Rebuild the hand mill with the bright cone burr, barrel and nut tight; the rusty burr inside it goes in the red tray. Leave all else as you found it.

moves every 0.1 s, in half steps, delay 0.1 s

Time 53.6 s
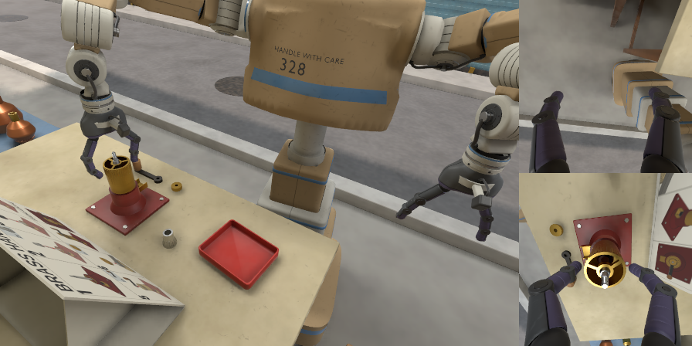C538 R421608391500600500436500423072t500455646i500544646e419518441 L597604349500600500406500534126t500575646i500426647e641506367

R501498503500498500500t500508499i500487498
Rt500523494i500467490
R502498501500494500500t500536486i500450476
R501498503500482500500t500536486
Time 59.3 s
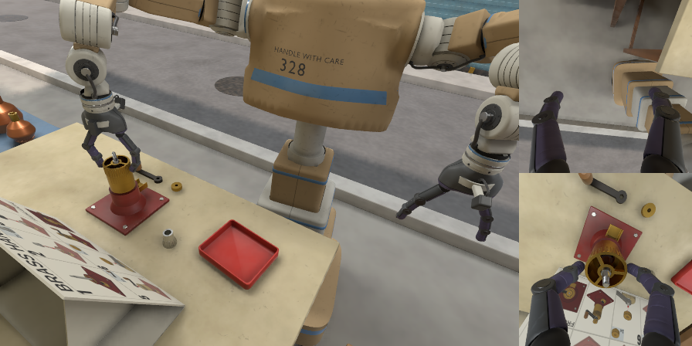C538 R421607391499600500597501475062t500460646i500539647e418520442 L597604349500600500406500534126t500575646i500426647e641506367

R501498503500624500500e502500496
R503498504501622498500e505496494
R504496502500622500500
R501496503500620500500e502500496
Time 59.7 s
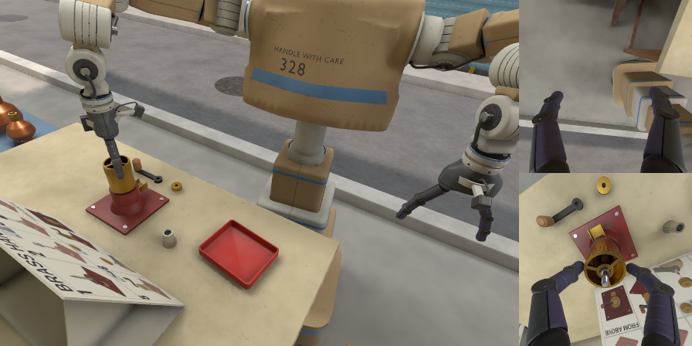C538 R421607391500600500542500409062t500460646i500539647e418520442 L597604349500600500406500534126t500575646i500426647e641506367

R501498503500622500500
R501498503498620499500e502500496
R501498503500624500500e501500498
R501496503500614500500
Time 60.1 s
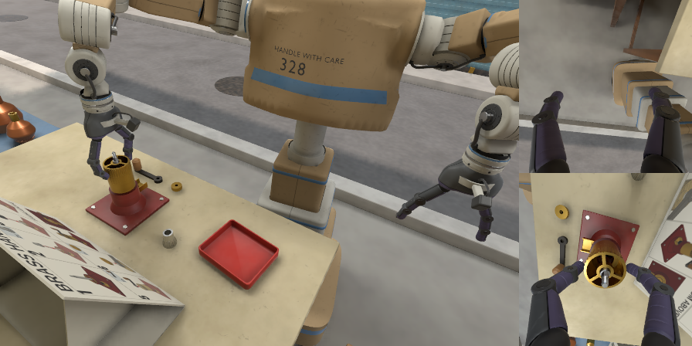C538 R421607391500600500457500410062t500460646i500539647e418521442 L597604349500600500406500534126t500575646i500426647e641506367

R501498503500574500500
hold
hold
R501496503500500500500
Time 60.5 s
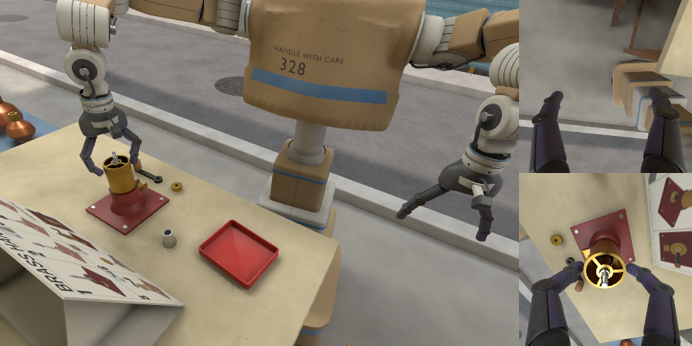C538 R421607391500600500423500436062t500460646i500539647e417522442 L597604349500600500406500534126t500575646i500426647e641506367

Rt500505500i500495500
hold
Rt500505500i500495500
Rt500499500i500495500
Rt500505499i500493499
Rt500514497i500481496
Rt500523494i500470491
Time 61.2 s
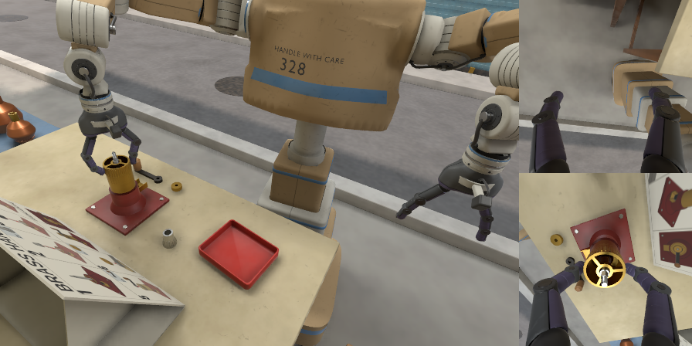C538 R421607391500600500423500437053t500464646i500533647e418521442 L597604349500600500406500534126t500575646i500426647e641506367

Rt500524494i500468490
R504496502499492502500t500525494i500467489
R502496501500452500500e507486495
R502496501500406500500
R502496501500382500500
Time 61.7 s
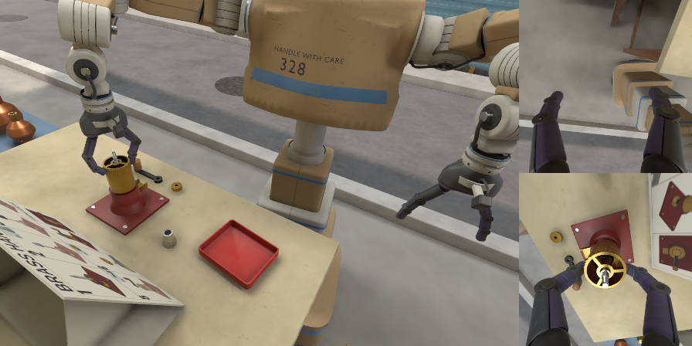C538 R421607391500600500432500427051t500465646i500533646e418520442 L597604349500600500406500534126t500575646i500426647e641506367

R502496501500376500500
R501496503500376500500e508484493
R501496503500378500500
R501496503500376500500
